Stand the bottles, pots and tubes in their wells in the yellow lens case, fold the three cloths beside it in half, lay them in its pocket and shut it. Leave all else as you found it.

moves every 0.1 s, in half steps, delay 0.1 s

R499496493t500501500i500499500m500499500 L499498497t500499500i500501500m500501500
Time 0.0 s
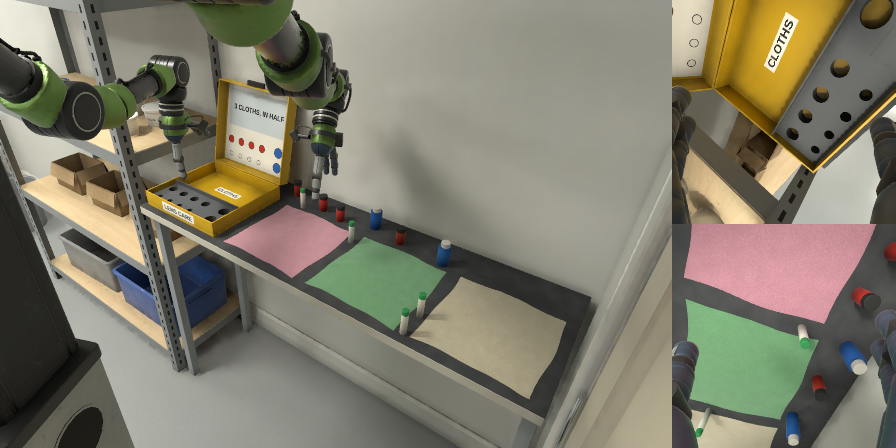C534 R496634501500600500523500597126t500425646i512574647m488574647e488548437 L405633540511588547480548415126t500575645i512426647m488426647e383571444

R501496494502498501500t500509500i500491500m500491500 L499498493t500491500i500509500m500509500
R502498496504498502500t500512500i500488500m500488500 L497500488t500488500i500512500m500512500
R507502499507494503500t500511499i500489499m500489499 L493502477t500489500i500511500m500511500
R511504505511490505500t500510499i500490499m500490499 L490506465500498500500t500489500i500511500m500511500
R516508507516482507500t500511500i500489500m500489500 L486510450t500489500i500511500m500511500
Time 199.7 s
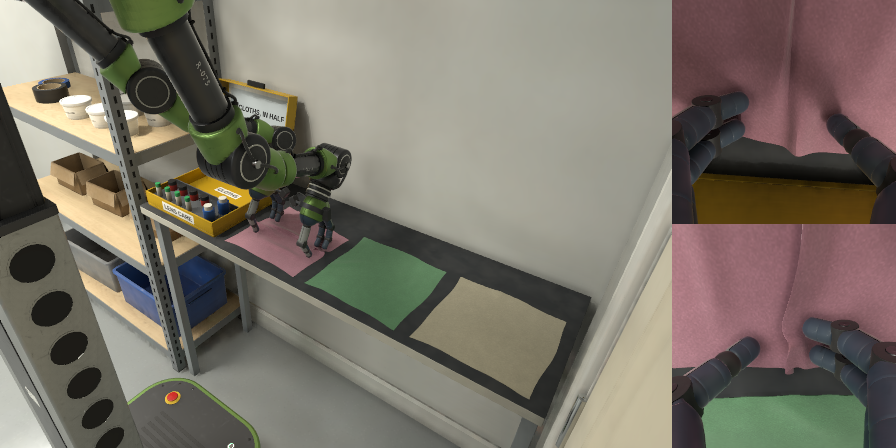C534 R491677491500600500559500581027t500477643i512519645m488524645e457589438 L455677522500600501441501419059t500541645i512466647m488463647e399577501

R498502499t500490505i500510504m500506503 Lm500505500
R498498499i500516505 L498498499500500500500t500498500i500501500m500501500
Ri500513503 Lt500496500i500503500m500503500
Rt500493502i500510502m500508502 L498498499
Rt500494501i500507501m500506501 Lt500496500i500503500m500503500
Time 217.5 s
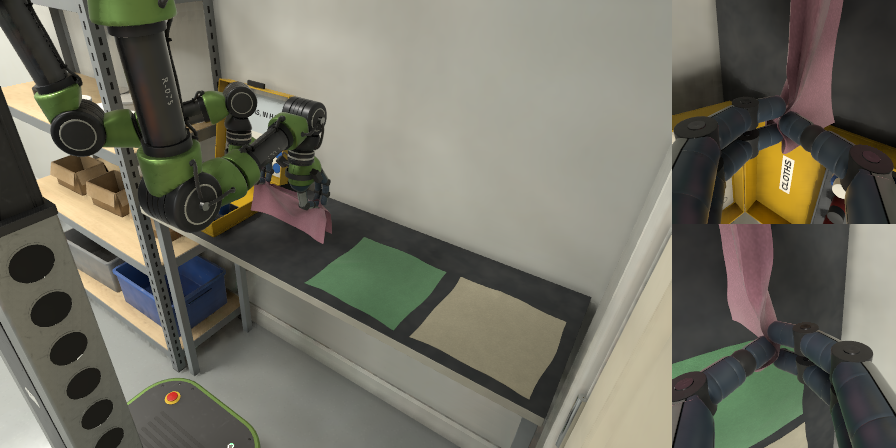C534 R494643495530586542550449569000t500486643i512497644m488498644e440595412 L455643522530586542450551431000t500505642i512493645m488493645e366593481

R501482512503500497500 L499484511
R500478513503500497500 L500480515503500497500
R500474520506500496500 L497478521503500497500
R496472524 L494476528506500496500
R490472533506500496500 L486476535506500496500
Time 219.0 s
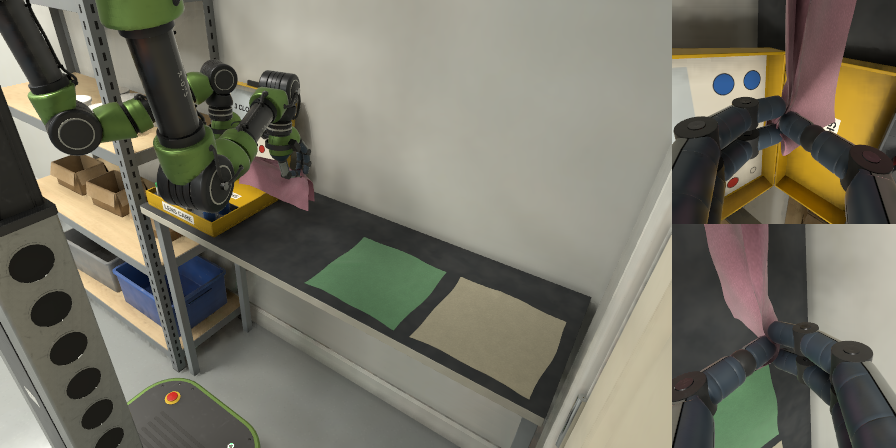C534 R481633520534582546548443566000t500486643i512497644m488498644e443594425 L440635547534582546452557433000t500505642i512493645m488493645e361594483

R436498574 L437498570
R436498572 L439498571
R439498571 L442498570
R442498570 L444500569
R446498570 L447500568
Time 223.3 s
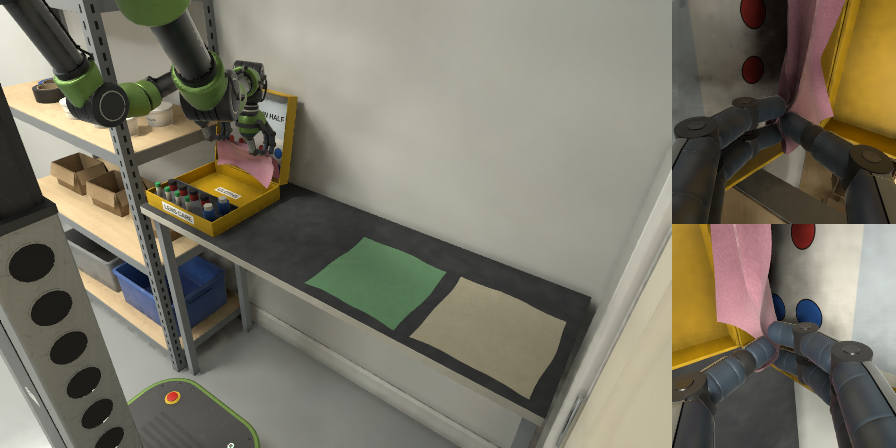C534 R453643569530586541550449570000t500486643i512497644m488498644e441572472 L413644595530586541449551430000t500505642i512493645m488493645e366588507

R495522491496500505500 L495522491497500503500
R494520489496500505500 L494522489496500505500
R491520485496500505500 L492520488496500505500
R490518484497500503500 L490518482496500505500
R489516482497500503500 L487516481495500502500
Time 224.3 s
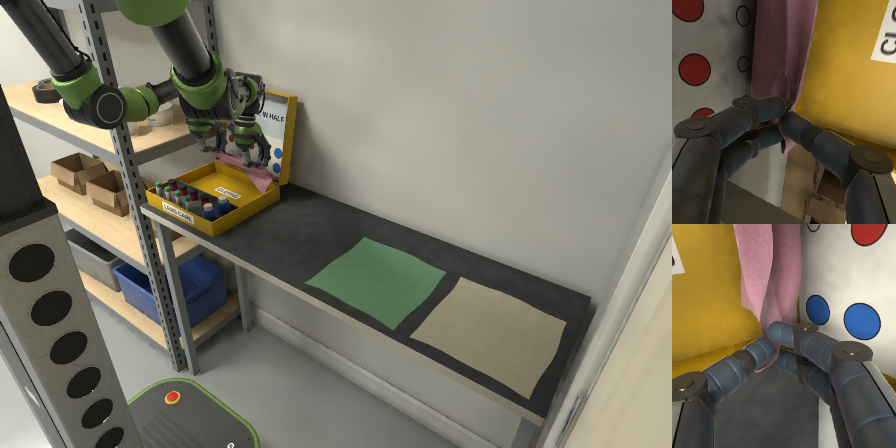C534 R448651563526590535553457573000t500486643i512497644m488498644e440571473 L409652589526590535447544427000t500505642i512493645m488493645e365589505

R484514473496500505500 L482514472493500506500
R484514473493500506500 L484514473493500506500
R482516472493500506500 L483514475494500504500
R484516473493500506500 L483516475493500506500
R484518473493500506500 L483516475493500506500
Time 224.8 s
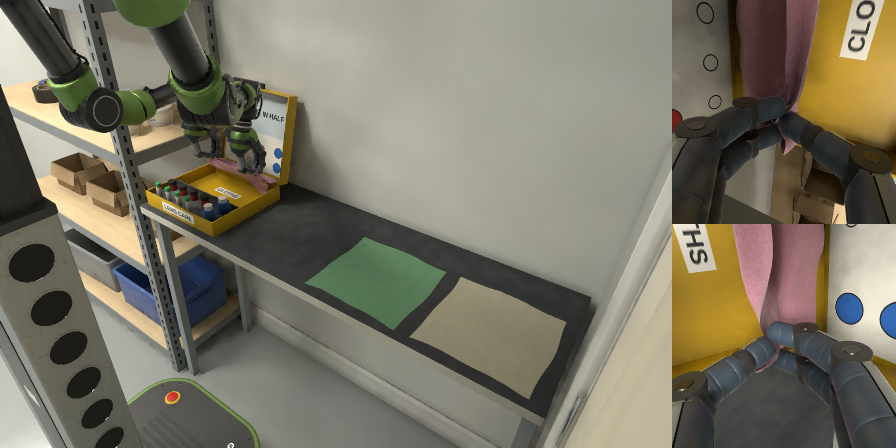C534 R445654558523592531554462575000t500486643i512497644m488498644e440574470 L405655584523592531446538425000t500505642i512493645m488493645e363590503

R485518475493500506500 L483518475493500506500
R485520475491500505500 L485520475493500506500
R485520475490500507500 L485520475493500506500
R484520477492500507500 L487520476491500505500
R486520478493500506500 L486520478491500505500
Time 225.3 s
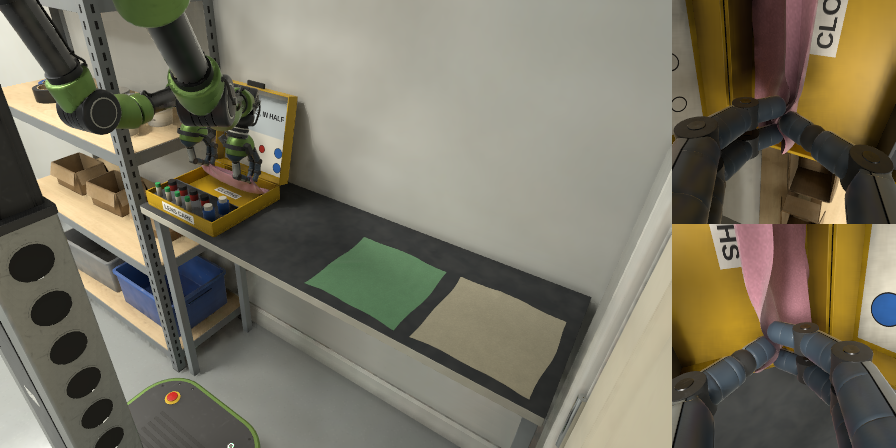C534 R441659553519595526556468577000t500486643i512497644m488498644e439574470 L402659580519595526444532424000t500505642i512493645m488493645e362591501

R488520479493500506500 L488520479493500506500
R488520479493500506500 L488520479493500506500
R489518482493500506500 L487518481493500506500
R489518482494500504500 L489518482493500506500
R489518482496500505500 L488516483
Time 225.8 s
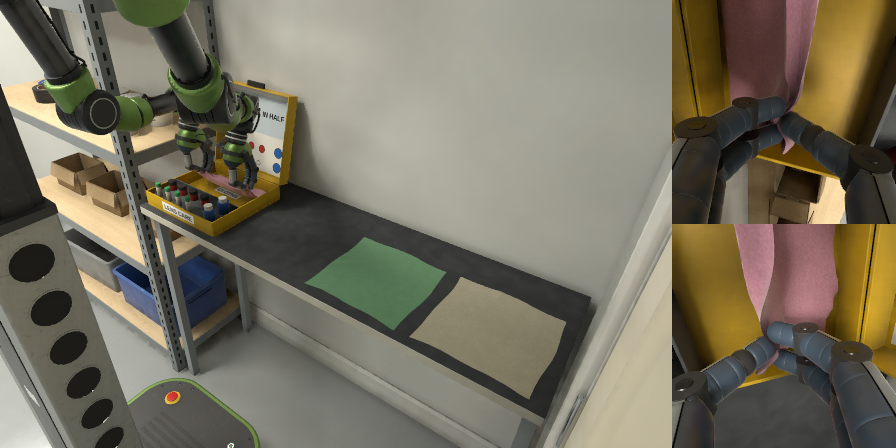C534 R439663550515597521557474578000t500486643i512497644m488498644e439573471 L399664576516597521443526422000t500505642i512493645m488493645e362591501

R490516482496500505500 L490516484496500505500
R492516483496500505500 L491514485496500505500
R493512486 L493512486
R494510489497500503500 L494510489497500503500
R495506491 L495506491
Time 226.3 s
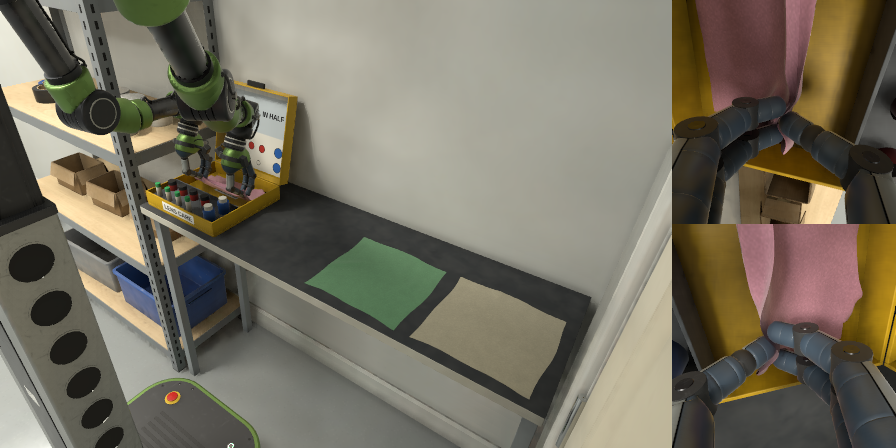C534 R437667547513598518557478579000t500486643i512497644m488498644e439572472 L397667573513598518443522421000t500505642i512493645m488493645e362591501

L496504494
R498502495
L500500496
R500498496
hold
hold
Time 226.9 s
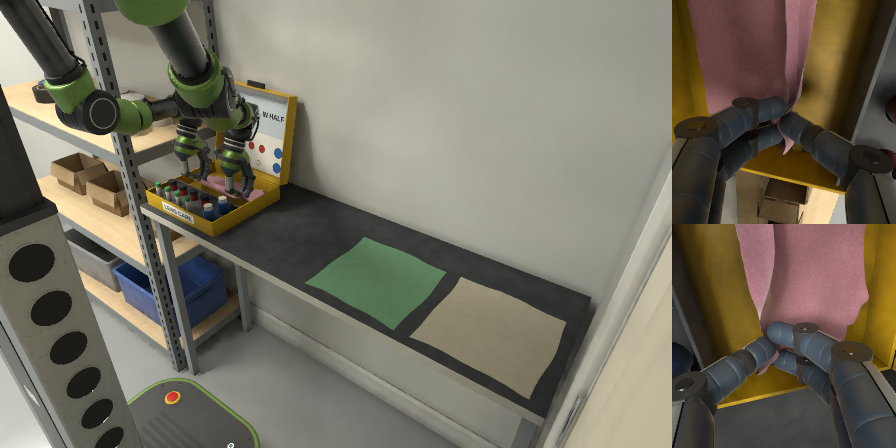C534 R436668547512598517557479579000t500486643i512497644m488498644e439571473 L396668572512598517442521421000t500505642i512493645m488493645e362591501

hold
R500496496 L499496497
R500494496501500498500 L499492497501500498500
R500488496503500497500 L500488496503500497500
R498482495506500496500 L500482496506500496500
R498476495509500495500 L498476495509500495500
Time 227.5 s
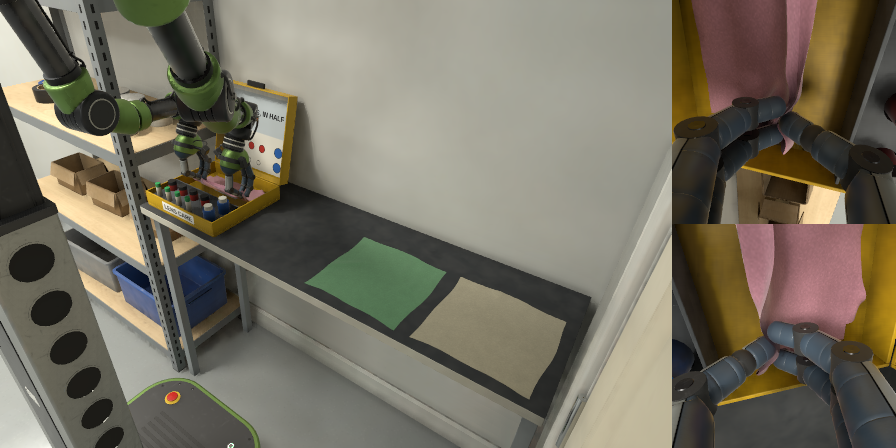C534 R436667546513598518557478579000t500486643i512497644m488498644e439572472 L396667572513598518443522421000t500505642i512493645m488493645e362591500

R497470492510500493500 L497472492510500493500
R497464492513500491500 L497466492512500492500
R498460490513500491500 L497462492513500491500
R496458489514500489500 L496458494514500489500
R496456489514500489500 L495458491514500489500
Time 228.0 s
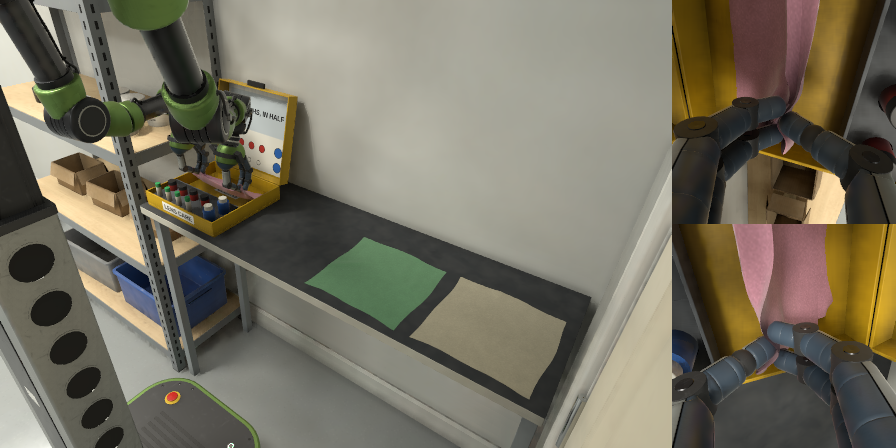C534 R436660546518595525556469577000t500486643i512497644m488498644e437579462 L396661571518595525444531423000t500505642i512493645m488493645e359593494

R496456489514500489500 L495454491514500489500
R496452489513500491500 L496452489513500491500
R498450490513500491500 L498450490513500491500
R496446489513500491500 L499448488515500491500
R497446488513500491500 L497446488515500491500
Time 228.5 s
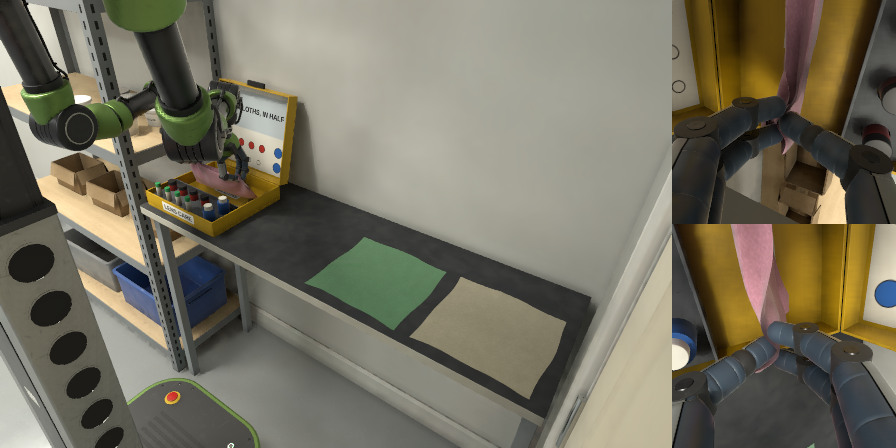C534 R435651544524591534553458574000t500486643i512497644m488498644e436585453 L395652570525591534447542427000t500505642i512493645m488493645e355594487

R497444488513500491500 L497444488513500491500
R498444486513500491500 L496444485513500491500
R496444485513500491500 L497444483513500491500
R496446480513500491500 L496448480513500491500
R495448478513500491500 L496450476510500492500
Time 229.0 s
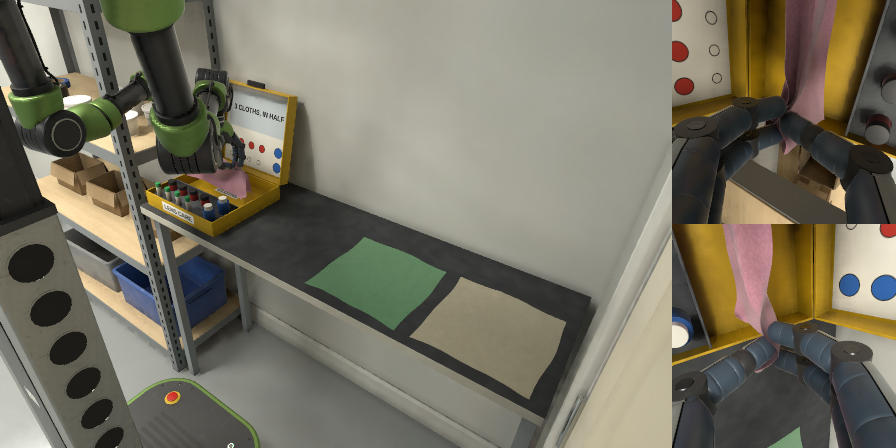C534 R434640542530586542550448569000t500486643i512497644m488498644e435588446 L395641568530585542450552431000t500505642i512493645m488493645e351595479

R494454469510500492500 L493456468510500492500
R491458463510500493500 L491460461510500493500
R490464454507500494500 L490466454507500494500
R489470447507500494500 L490470449506500496500
R487476441 L489476442506500496500
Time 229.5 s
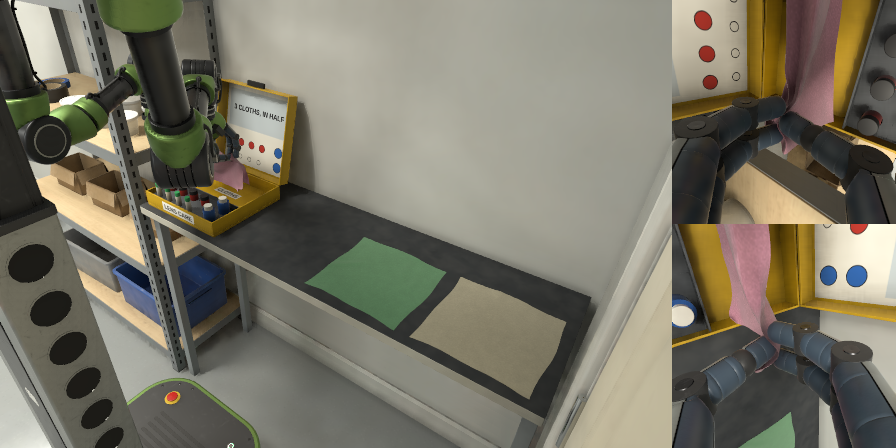C534 R433631536534581548547441566000t500486643i512497644m488498644e434591437 L393633562535581547452559435000t500505642i512493645m488493645e347595471

R487482437503500497500 L487482437
R486488434503502497500 L484488433503500497500
R485494432 L483494431
R482498428 L484498429
R483502426 L483502426
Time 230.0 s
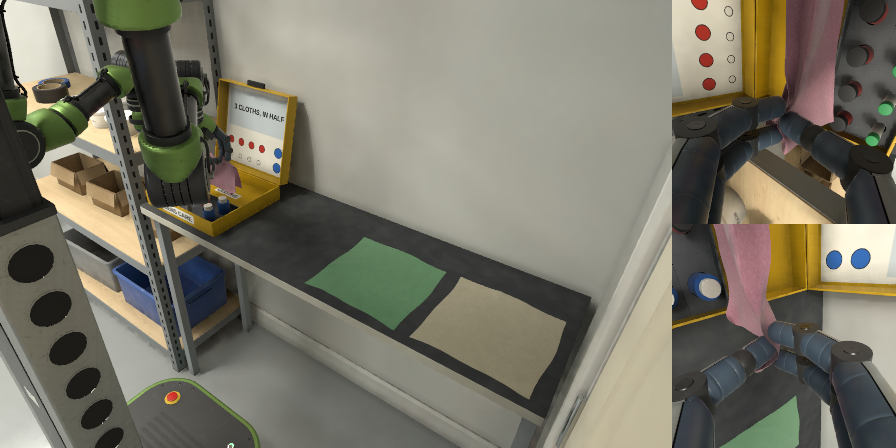C534 R430628523536579550546439564000t500486643i512497644m488498644e435594426 L391630549536579550454561436000t500505642i512493645m488493645e341593459

R482504424 L483504426
R484506425 L483504426
R482506424 L483504426500502500500
R483506426 L482504428
R484506429 L483504431
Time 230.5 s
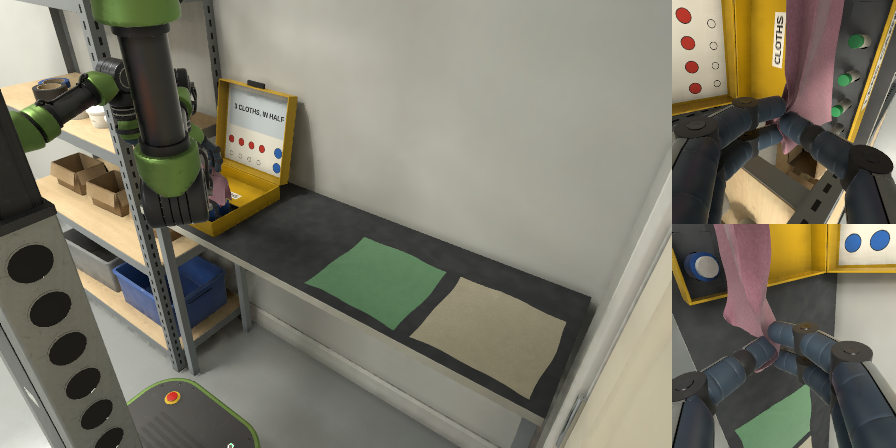C534 R426629507536579550546438564000t500486643i512497644m488498644e438595410 L387631533536579550453561436000t500505642i512493645m488493645e330588444

R485504436 L484506438
R486504443 L487504446
R488504453500502500500 L489504456
R492502465 L493502468
R495502478 L497502479
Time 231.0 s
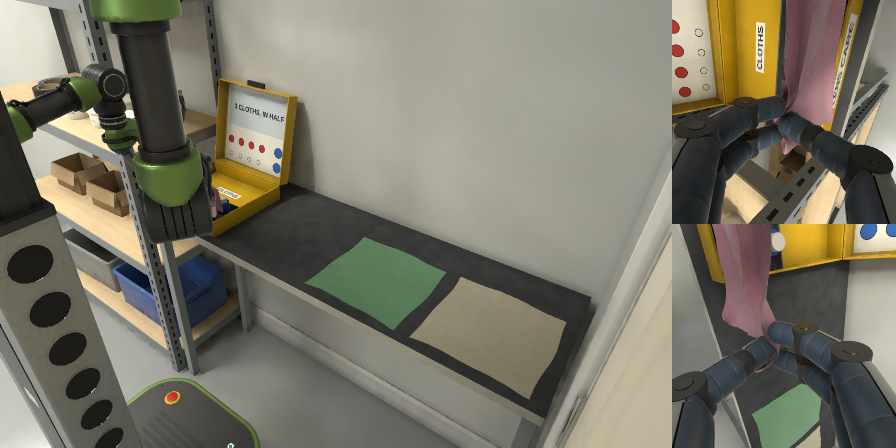C534 R424630496537579550547438563000t500486643i512497644m488498644e441595402 L384632523536579550453561437000t500505642i512493645m488493645e322583438

hold
L499500493
hold
R501500498
hold
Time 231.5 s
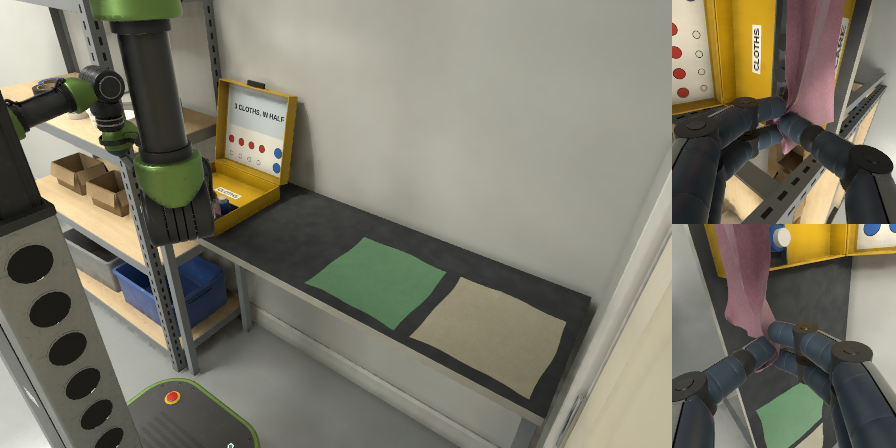C534 R423630495537579550547438563000t500486643i512497644m488498644e442595400 L384632521536579549453561437000t500505642i512493645m488493645e319581437

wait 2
L500500500
R500500500
L501500503
hold
R500500500 L500500500
hold
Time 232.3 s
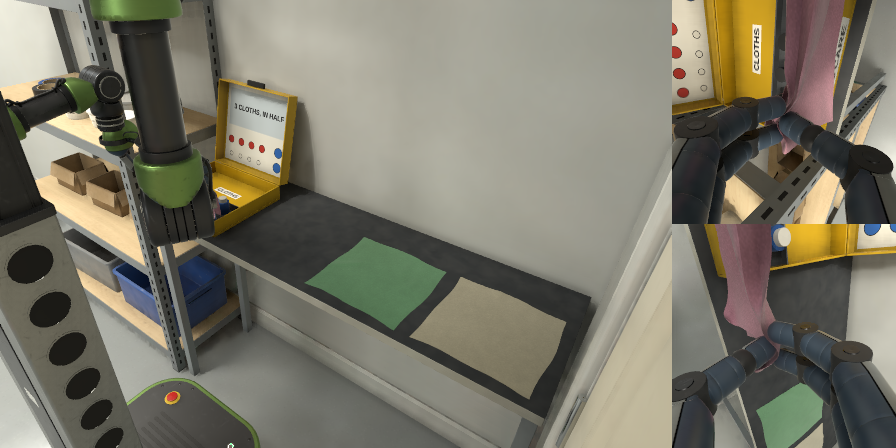C534 R423630495537579550547438563000t500486643i512497644m488498644e442595400 L384632521536579549453561436000t500505642i512493645m488493645e319582437

hold
B502504500
B506516501
B510530502
B513539503
R490502513 B514539502
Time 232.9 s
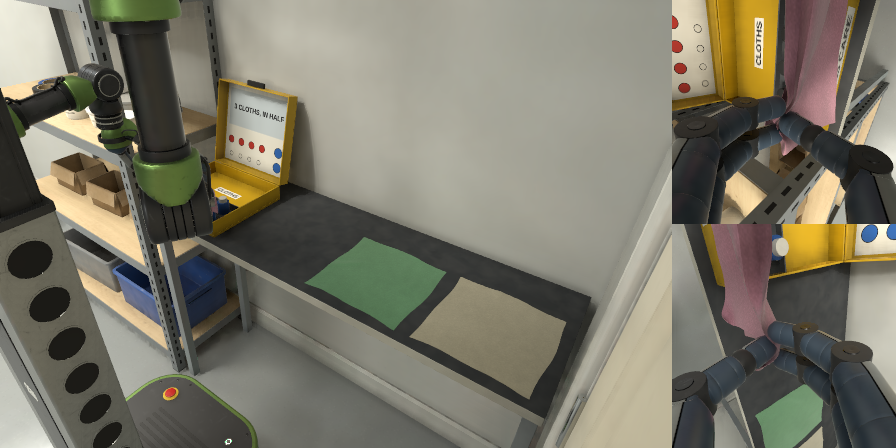C534 R421630499536579550547438563000t500486643i512497644m488498644e439595406 L381631525536579550453562437000t500505642i512493645m488493645e316582442

B511531502
B505516501
hold
hold
hold
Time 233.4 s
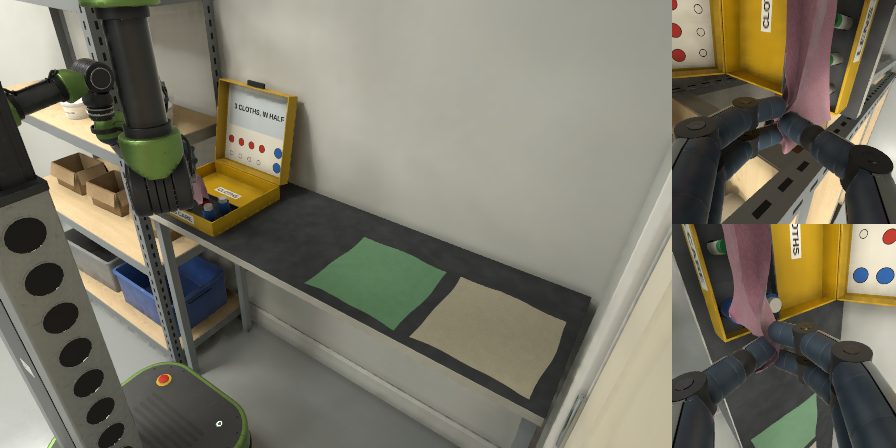C534 R410631513537579549546439564000t500486643i512497644m488498644e431594417 L371633540536579549454561436000t500505642i512493645m488493645e307582454

hold
hold
hold
hold
hold
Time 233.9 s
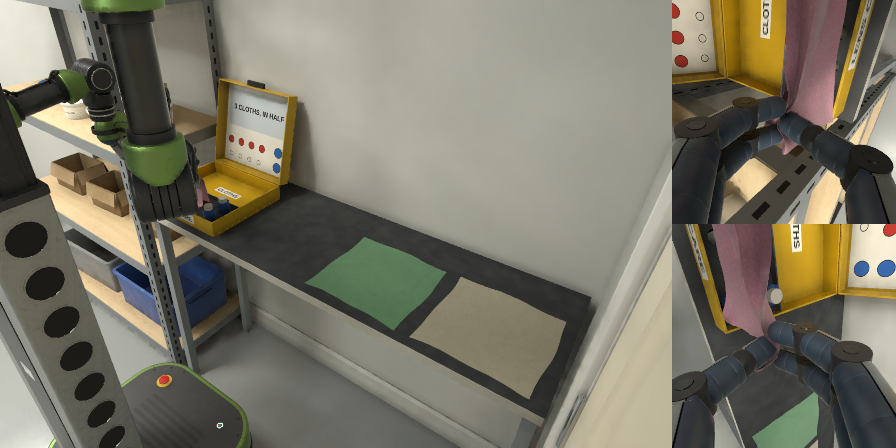C534 R411630511536579550546438564000t500486643i512497644m488498644e431595417 L372632538536579550454561436000t500505642i512493645m488493645e308582453

hold
hold
hold
hold
hold
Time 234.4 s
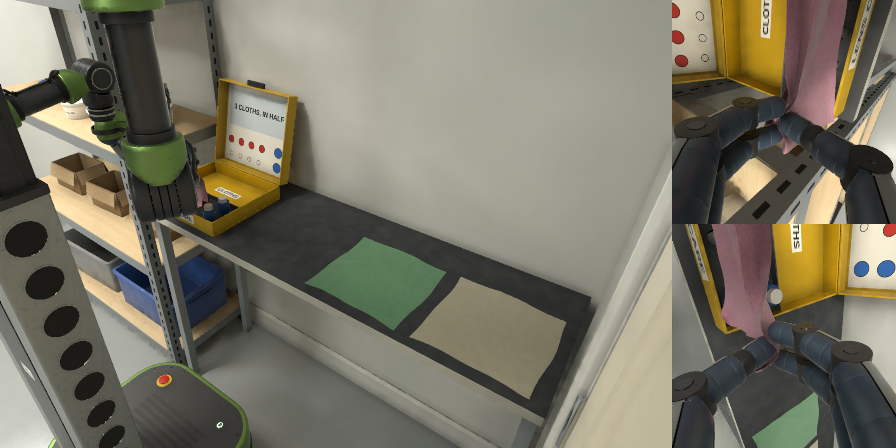C534 R412630511536579550546438564000t500486643i512497644m488498644e431595417 L372632537536579550454561436000t500505642i512493645m488493645e308582453

hold
hold
hold
hold
R502502501 L502500501
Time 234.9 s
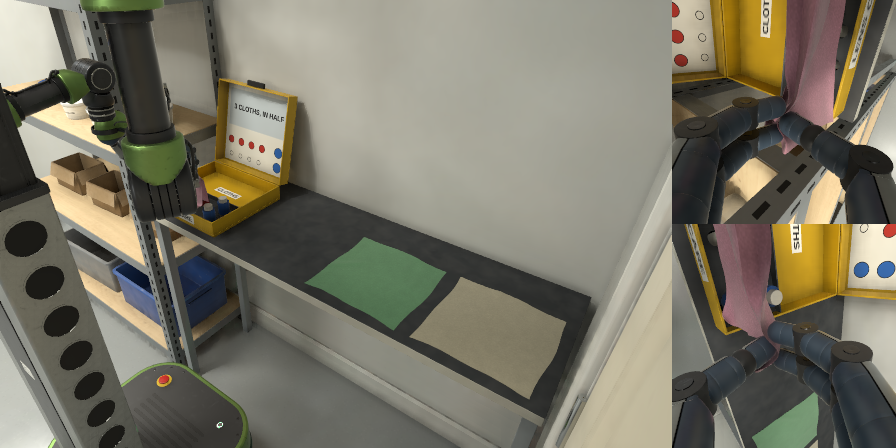C534 R411630511536579550546438564000t500486643i512497644m488498644e431595417 L372632538536579550454561436000t500505642i512493645m488493645e308582453

R503504503 L503504503
R507508510499500502500 L507508510499500502500
R509510513497500501500 L509510513497500501500
R513516519497500503500 L513514519
R517520525497500503500 L516520523497500503500
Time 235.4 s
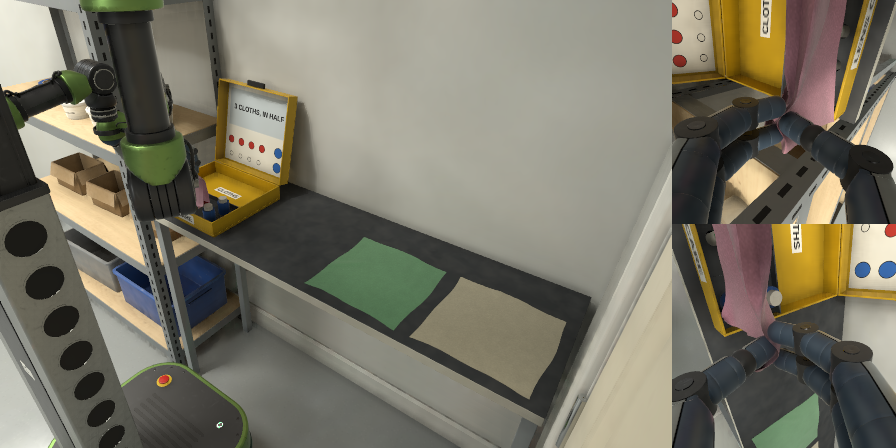C534 R412631512536579549547439564000t500486643i512497644m488498644e431595418 L373633539536579549453561436000t500505642i512493645m488493645e309583454

R522526530497500503500 L520524529497500503500
R523528532497500503500 L523526532496500505500
R524528533494500504500 L524528535494500504500
R525528536494500504500 L525528536494500504500
R525528536494500504500 L525528536494500504500
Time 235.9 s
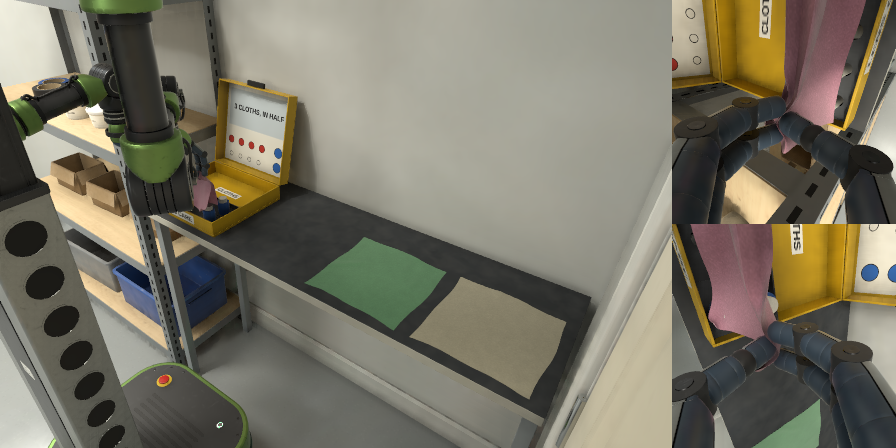C534 R416637518534581547548442566000t500486643i512497644m488498644e428595422 L377638545534581547452558434000t500505642i512493645m488493645e315587461

R525528536496500505500 L525526536494500504500
R526528534493500506500 L526526534493500506500
R526528534493500506500 L526526534493500506500
R526528534493500506500 L526526534493500506500
R525526536493500506500 L525526536493500506500
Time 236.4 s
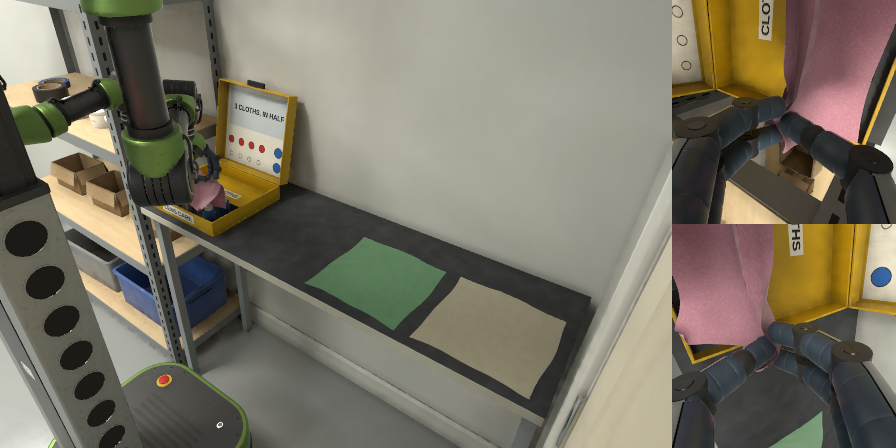C534 R421643526532585543550447568000t500486643i512497644m488498644e427595429 L382644552531585543450553431000t500505642i512493645m488493645e322591471

R526526534493500506500 L525524536493500506500
R526524534493498506500 L526524534493500506500
R525524531493500506500 L524522533493500506500
R525522531494500504500 L525522531494500504500
R525520531494500504500 L525520531494500504500
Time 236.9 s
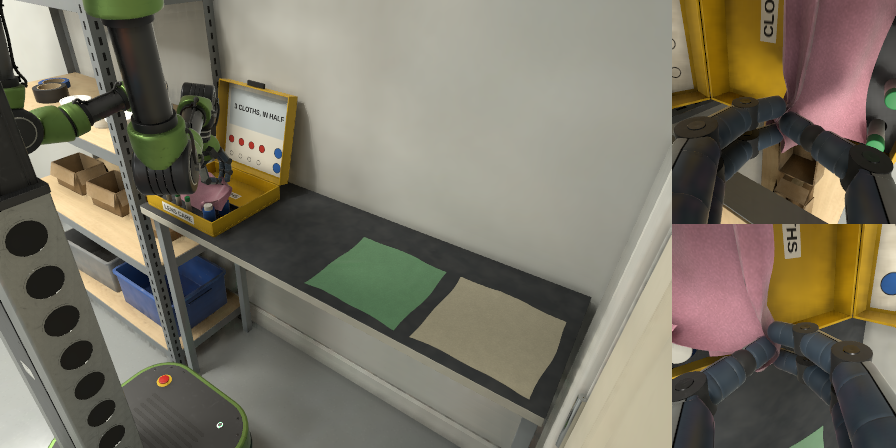C534 R427648533528588539552452571000t500486643i512497644m488498644e426594438 L387649559528588539448548429000t500505642i512493645m488493645e330594481

R525520531494500504500 L525520531494500504500
R524520533 L523520530494500504500
R523520530496500505500 L523520530496500505500
R523520530496500505500 L522520530496500505500
R522520530496500505500 L522520530497500503500
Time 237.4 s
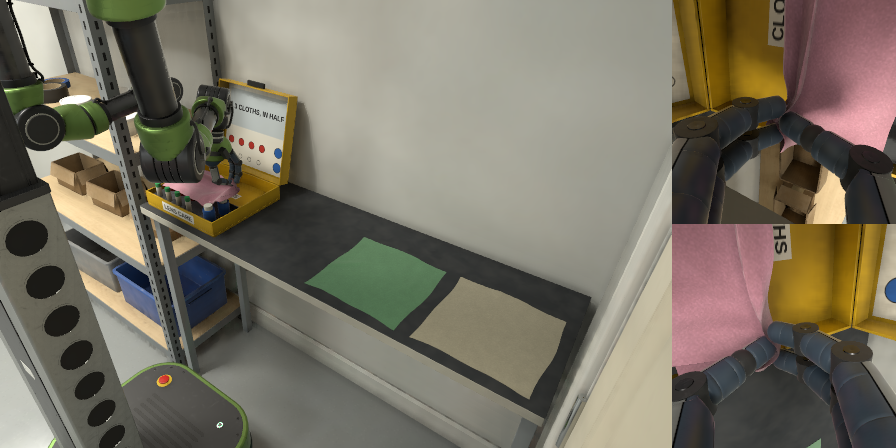C534 R432653540526590535553457573000t500486643i512497644m488498644e427593447 L392654566525590535447543427000t500505642i512493645m488493645e336595490

R521520527497500503500 L522518528497500503500
R521520527497500503500 L521520527495500502500
R521520527495500502500 L521518527494500504500
R521520527494500504500 L521520527
R521518527 L521518527496500505500
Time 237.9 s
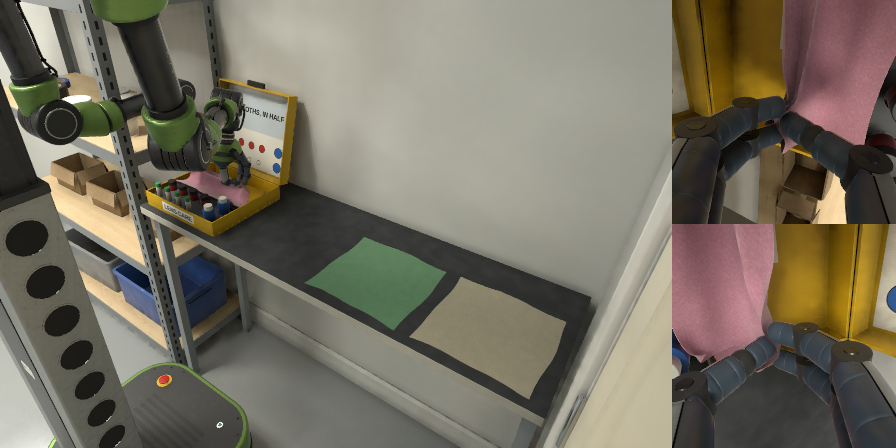C534 R436657546523592532554460574000t500486643i512497644m488498644e428591455 L396658572523592532446539426000t500505642i512493645m488493645e342595498

R521520525496500505500 L520518524497500503500
R520518524497500503500 L520518524497500503500
R518518524497500503500 L517518521497500503500
R517518521497500503500 L517518521496500505500
R517518521497500503500 L517518521496500505500
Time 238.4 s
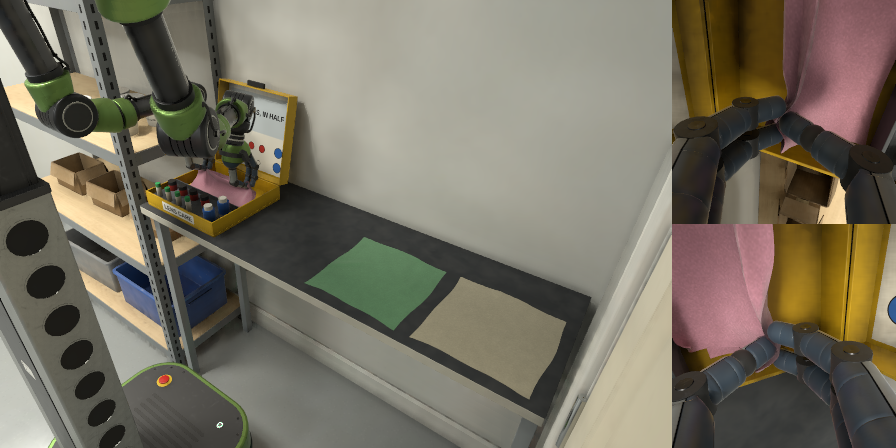C534 R440662552521593529555464576000t500486643i512497644m488498644e430587464 L400662578521593529445536424000t500505642i512493645m488493645e348594505

R516518518496500505500 L515518520
R516518518 L515516520497500503500
R514516517497500503500 L514514517495500502500
R513514515497500503500 L514512517
R513510515497500503500 L511510514497500503500
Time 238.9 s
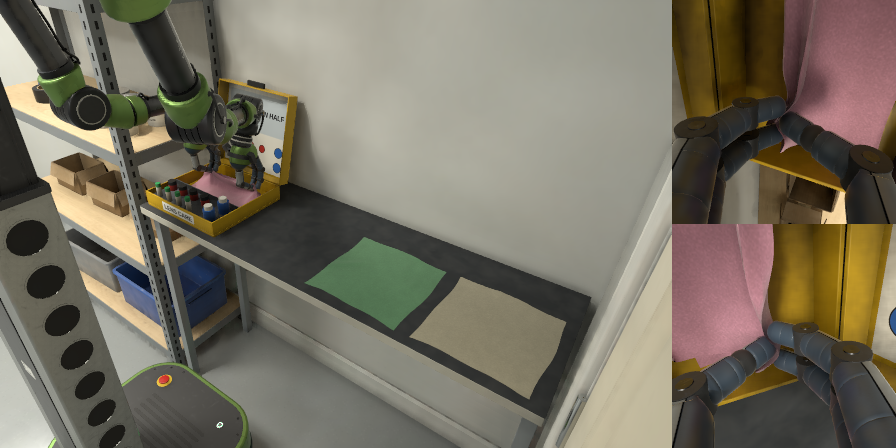C534 R443666556519595526556468577000t500486643i512497644m488498644e432583472 L404666582519595526444532423000t500505642i512493645m488493645e353592512

R512508512497500503500 L510510511
R508506510 L508506510
R507504508 L507504508499500502500
R505504504 L505502504
L504500502
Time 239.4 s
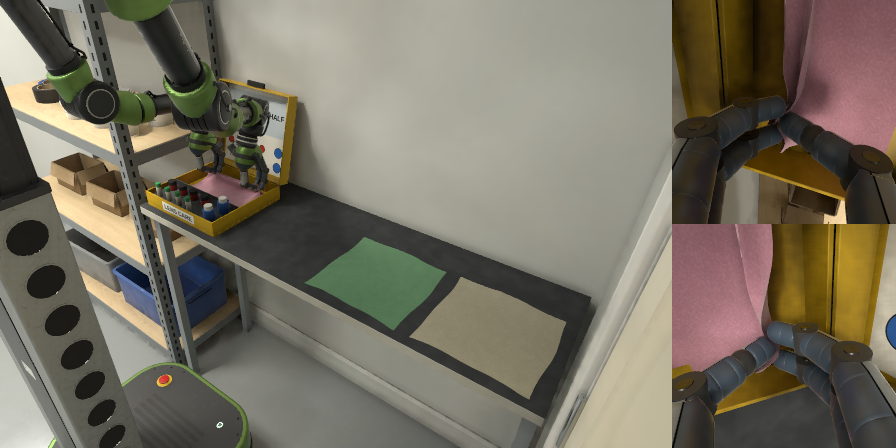C534 R445668559517595524556470577000t500486643i512497644m488498644e434579479 L406669585517595524444530423000t500505642i512493645m488493645e356590517

hold
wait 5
R500498496 L499498497
hold
hold
hold
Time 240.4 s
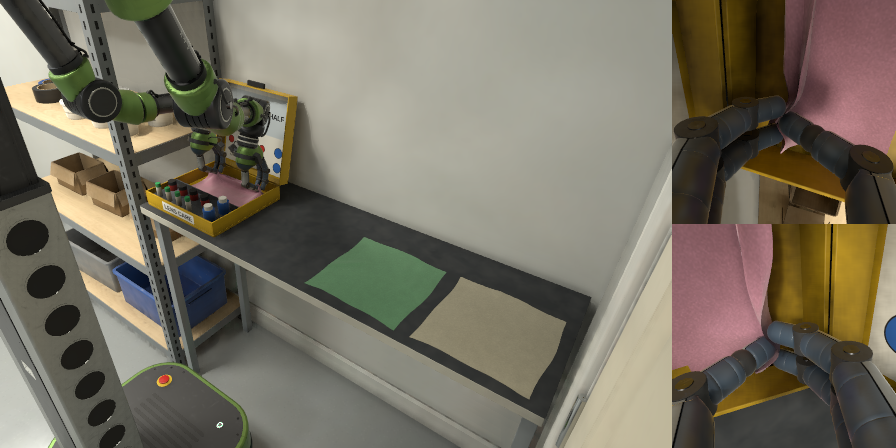C534 R446668560517595524556470577000t500486643i512497644m488498644e435579479 L406669586517596524444529423000t500505642i512493645m488493645e357589518

hold
Lt500492496
R499496497t500502499i500504500m500504500 Lt500502500i500498500m500498500
Rt500485502i500526504m500526504 Lt500521503i500480502m500480502
Rt500474502i500539502m500540502 Lt500533504i500470502m500468502
Rt500475502i500532502 Lt500531502i500471501m500471501
Ri500523499m500522499 Lm500482500
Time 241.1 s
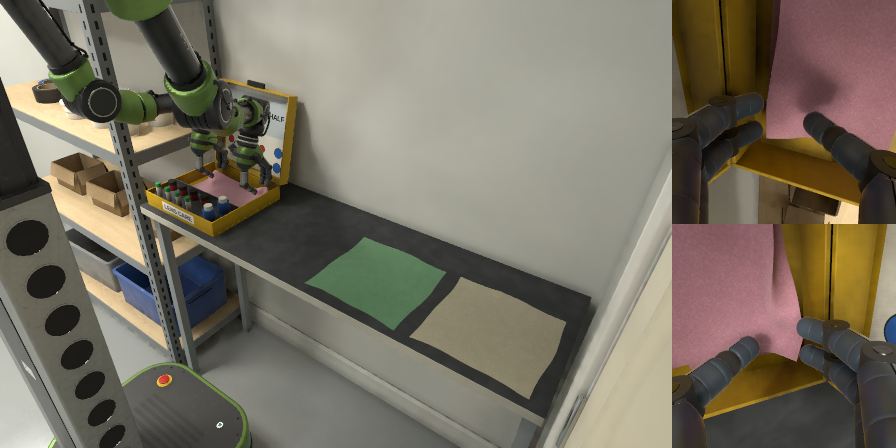C534 R446668559517595524556470577040t500468646i512524648m488525647e434579479 L406669586517596524444529423041t500529646i512471647m488471647e357589518

R500498500500500500500t500494500i500515499m500514500
Ri500514499m500513500 L501498498t500503500i500496500m500496500
Ri500513500m500513500 Lm500497500
Ri500513500m500513500 Li500497500m500497499
Ri500511501 Lm500496500
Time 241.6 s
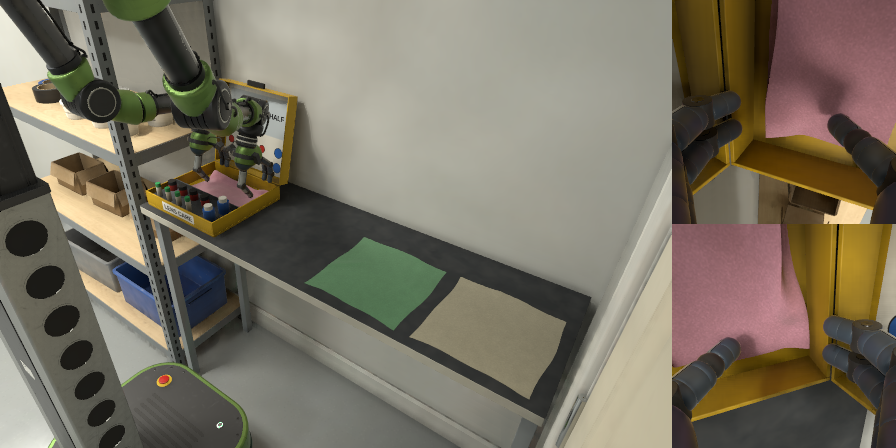C534 R445668559517596524556471577061t500458646i512537646m488537646e434579479 L406669585517596524444530423064t500542645i512460646m488461647e357589518

Ri500511501m500511501
Ri500511501m500511501
Ri500512501m500512501 L502498501i500497501
R506498505 L502496501
R506494505i500512501m500512501 L502494501m500496500
R506492505i500512501m500513501 L500492500i500496500m500498500
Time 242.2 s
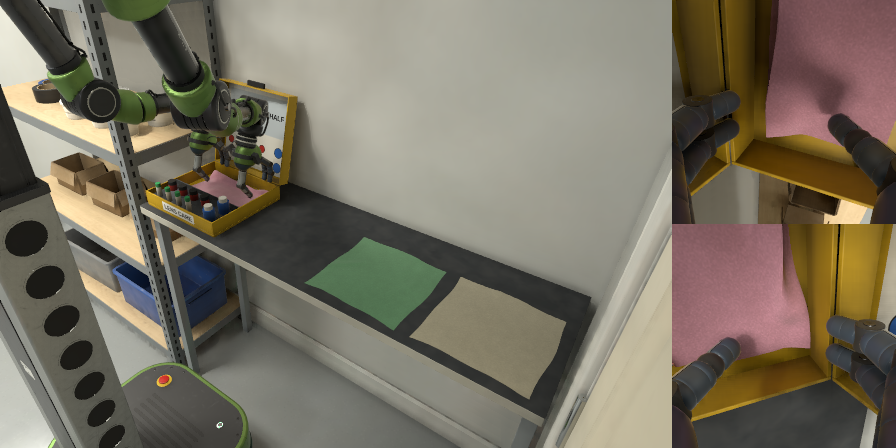C534 R445668558517596524556470577063t500458646i512539646m488539646e434579479 L406668585517595524444530423067t500542645i512459647m488458647e357589518

R506490505i500513501 L501492498i500499500m500501500
R506488505m500513501 L499490497501500498500i500501500
R505484504503500497500 L499486497503500497500
R499480497503500497500i500497500m500497500 L498480495504500495500m500501500
R496474494507500494500i500491500m500491500 L498472495507500494500
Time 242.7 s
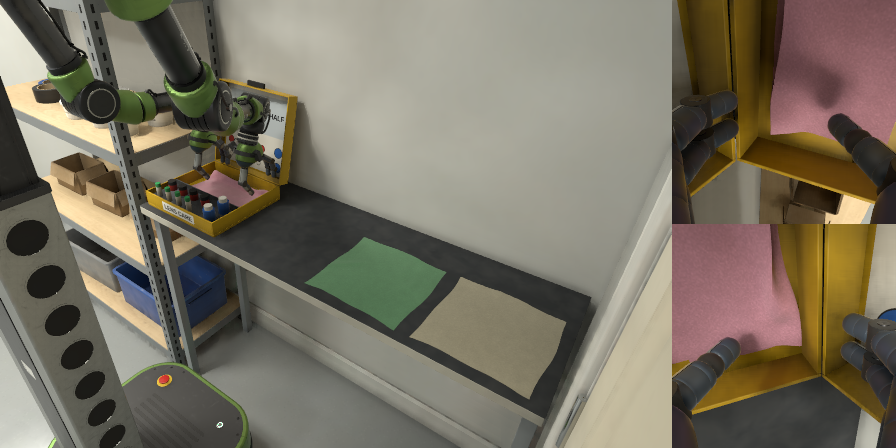C534 R446666560518595524556470577075t500458646i512551647m488551647e434579478 L406667586518595525444531423067t500542645i512458647m488458647e356590517

R497468492510500493500 L497466492507500494500
R497466492510500493500m500495500 L496466494509500495500
R498466495510500493500 L498466495509500495500
R497470497507500494500m500498499 L498470495509500495500
R497474497507500494500 L499474497507500494500
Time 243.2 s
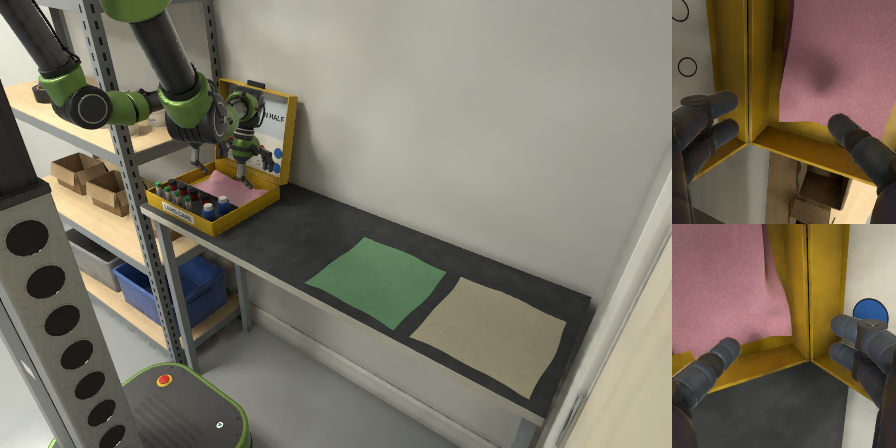C534 R445660559522593530555463575066t500458646i512542647m488542647e433584472 L406660585521593530445537425067t500542645i512459647m488459647e353592512

R499478497 L499478497
R500484496503500497500 L499484497503500497500
hold
hold
hold
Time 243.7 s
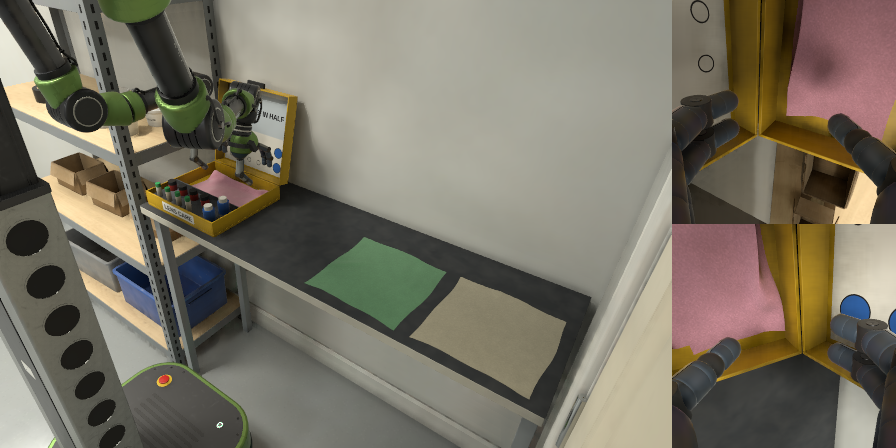C534 R445656559524592533554460574066t500458646i512542647m488540646e432585468 L405657585524592533446540426067t500542645i512459647m488459647e351592510

hold
R500496496503500499500 L500496496501500498500
R499492493 L499492493
R498488486503500497500 L498488486503500497500
R497482479506500496500 L497482479506500496500
R497476468507500494500 L496476470509500495500
R500470462510500493500 L500470462510500493500
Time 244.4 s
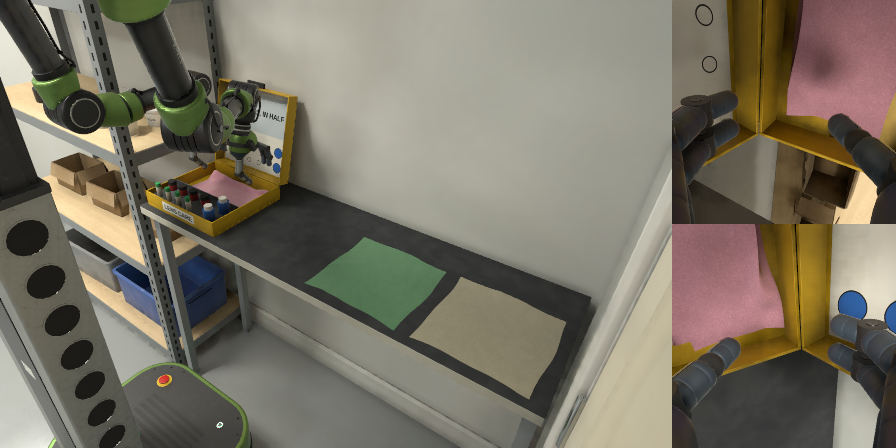C534 R445655557525591534553458573066t500458646i512542647m488540646e431587465 L405655583525591534447542426067t500542645i512459647m488459647e350593508

R506470452510500493500 L506470452510500493500
R515472443510500493500 L516472446508500493500
R527478435 L529476441507500494500
R538482432504500495500 L540480437
R550488428 L550486433503500497500
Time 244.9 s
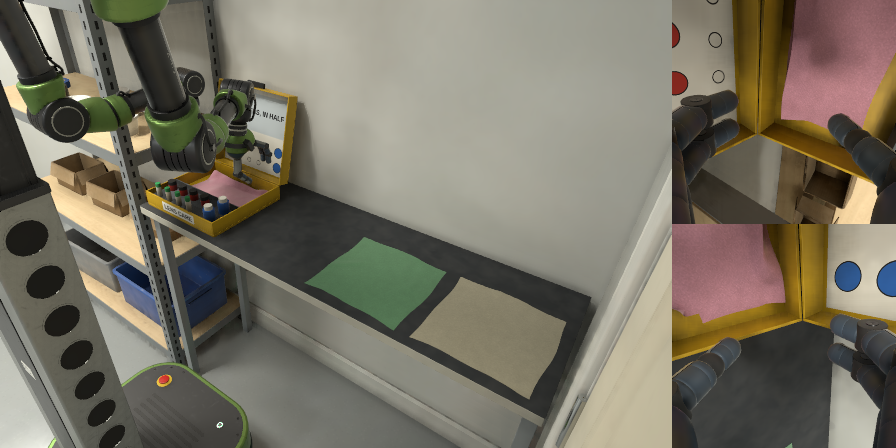C534 R447649548528587540551451571066t500458646i512542647m488540646e430592452 L407650574529587539449549429067t500542645i512459647m488459647e344595499

R556494425 L558492430
R562496423 L564494428
R562496421501500498500 L566494427501500498500
R562496421 L566494427
R562496423 L565494429
